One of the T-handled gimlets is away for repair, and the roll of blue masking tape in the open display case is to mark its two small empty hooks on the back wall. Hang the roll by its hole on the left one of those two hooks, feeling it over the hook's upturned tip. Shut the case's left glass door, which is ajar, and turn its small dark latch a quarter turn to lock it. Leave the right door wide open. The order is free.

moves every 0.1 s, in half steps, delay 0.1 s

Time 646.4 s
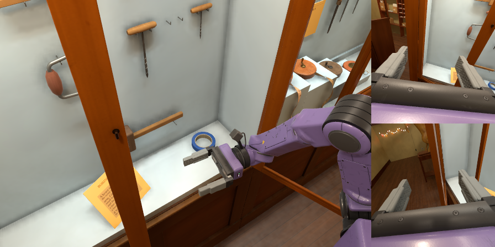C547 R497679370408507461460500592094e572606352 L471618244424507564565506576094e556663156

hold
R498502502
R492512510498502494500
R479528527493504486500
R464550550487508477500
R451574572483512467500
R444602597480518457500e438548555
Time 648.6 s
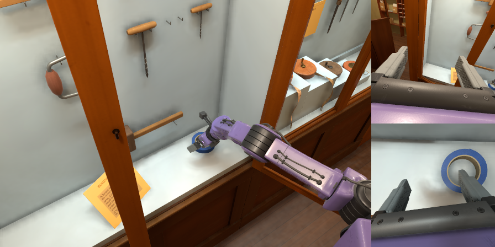C547 R506770475457583534567504574094e547670393 L471618245424507564565506576094e556663156

R506502510
hold
hold
hold
R496512504500500500482
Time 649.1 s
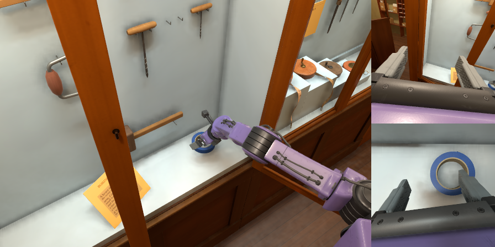C547 R508771478460583539570500572094e547673393 L471618244424507564565506576094e556663156

R490526508500500500460
R487546515500500500471
R483558519500500500488
R485564517
R487560513
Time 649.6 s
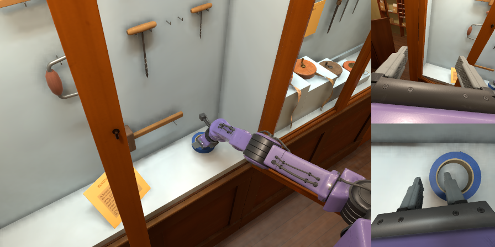C547 R505780481460583538570500572042e551686396 L471618245424507564565506576094e556663156

R492548508
R496534504
R498518502
R498508500
hold
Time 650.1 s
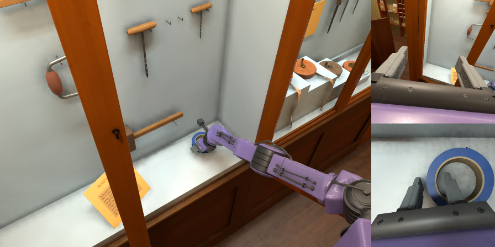C547 R504788482460583539570500572042e557696397 L471618245424507564565506576094e556663156

R500500500500500500460
R500500500500500500460
R500500500500500500466
hold
R502498500
R506486496
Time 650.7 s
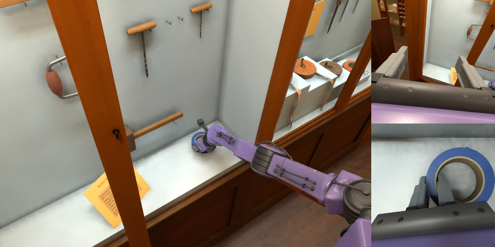C547 R504788482460583539570500572021e557697397 L471618245424507564565506576094e556663156

R511472487
R521456473e447404484
R532450455e451384482
R547450436e459376480
R557454423e471382477
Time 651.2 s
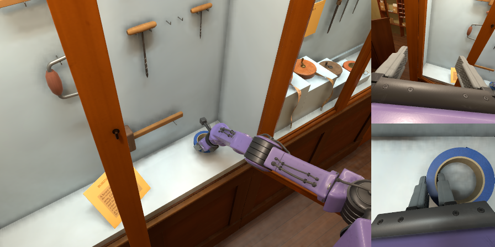C547 R507782479460583539570500572021e550683395 L471618245424507564565506576094e556663156

R559462425e477402469
R551468436
R536478452500500500500
R525484469
R513492483
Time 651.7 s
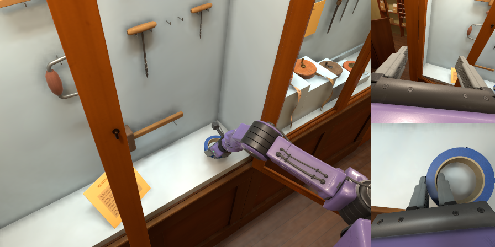C547 R518773464460583539570500572021e545663389 L471618244424507564565506576094e556663156

hold
hold
hold
hold
R506488492
R511474481
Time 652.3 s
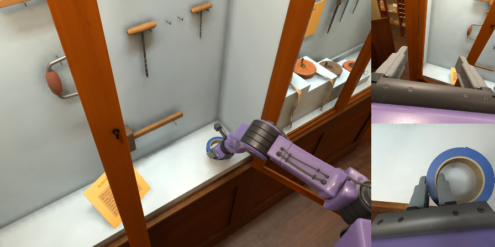C547 R520772462460583539570500572021e544661388 L471618245424507564565506576094e556663156

R521454469
R526438459e494436464
R532424449e498420454
R536416444e502416448
R536420446
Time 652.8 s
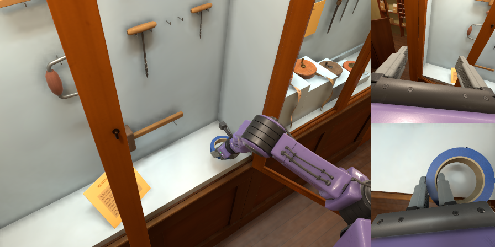C547 R524763455460583539570500572021e543650383 L471618245424507564565506576094e556663156

R530430455
R523450467
R515466477
R509484488
R504492494
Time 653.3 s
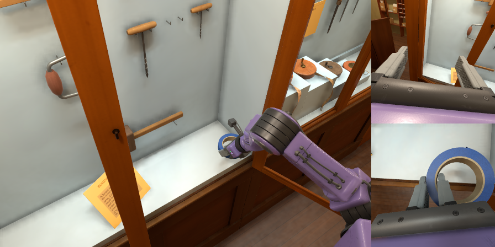C547 R531748446460583539570500572021e546636374 L471618244424507564565506576094e556663156

hold
hold
hold
R488490499500502502500
R472478497500506502500
R450460494498510506500e505474472
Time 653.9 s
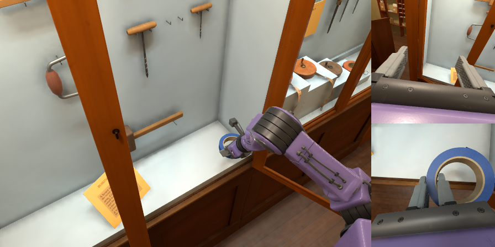C547 R530747445459583539570501571021e546634373 L471618245424507564565506576094e556663156

R434448491498514508500
R417434488497516512500
R407424486497518512500
R405412486499516512500
R407404488502512510500e547446486
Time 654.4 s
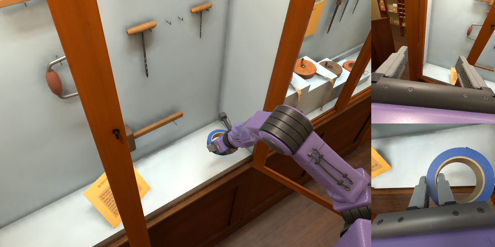C547 R516736443458581541577507564021e549627368 L471618244424507564565506576094e556663156

R415396488506508510500e545450482
R423388489510502508500e524464457
R434380493518496505500e501478426
R442376499524492501500e484494407
R450376504530488499500e486498415
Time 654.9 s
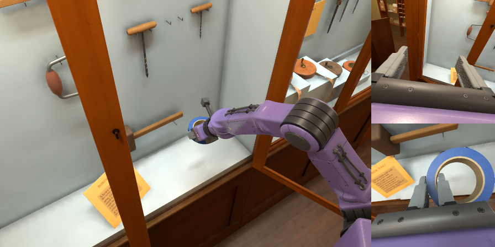C547 R498713441455576548579509560021e557617360 L471618245424507564565506576094e556663156

R460380512536486496500e497496434
R471392521540484494500e508490462
R479404529542484494500e522482489
R483418533542482492500e539470524
R487430533542484492500e567460563
